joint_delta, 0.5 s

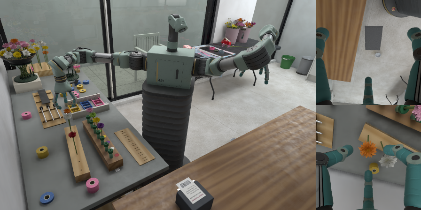R joints 87 89 -79 102 133 -120 18, 352 -551 222, 0 0 -100, 82 58 0, 63, tips 0 -40 147, 34 20 147, -35 20 147. L joints 119 28 46 124 11 120 64, 47 502 406, 0 0 -100, 0 -100 0, 142, tips 0 82 147, 71 -41 147, -71 -41 147. Torso joints 394. Base. Camera 1271 154 858, -85 -15 -51, -20 98 4

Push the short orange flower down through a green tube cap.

R417497449499374682408487t500508500i494496500m506497500 B500500500
